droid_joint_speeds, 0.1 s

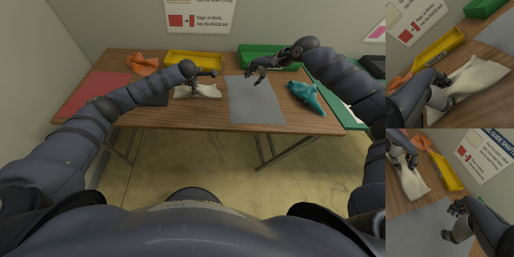R joints 75 50 -71 82 81 -55 -2, 661 -252 951, 7 5 -100, 85 53 8, 45, tips 15 17 124, 21 77 125, 4 77 125, -12 77 122, -28 79 110. L joints 67 17 -70 82 33 -76 61, 652 23 879, 4 -3 -100, -100 2 -4, 20, tips 15 -29 124, 21 -64 125, 4 -64 124, -13 -69 122, -28 -64 110. Torso joints 654. Base. Head 3 58. Camera 118 4 1351, 53 3 -85, 5 -100 0

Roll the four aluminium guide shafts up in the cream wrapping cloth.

[0.00, 0.00, 0.00, 0.00, 0.00, 0.00, 0.00, 0.53, 0.000, 0.000, 0.000, 0.000, 0.000, 0.000, 0.000, 0.000, 0.000, 0.000, 0.000, 0.000, 0.000, 0.000, 0.000, 0.00, -0.01, 0.00, -0.02, -0.01, 0.01, 0.00, 0.72, 0.000, 0.000, 0.000, 0.000, -0.014, 0.007, 0.000, 0.000, 0.000, 0.000, 0.000, 0.000, -0.010, -0.025, 0.000, 0.000, 0.000, 0.000, 0.00, 0.00, 0.00]
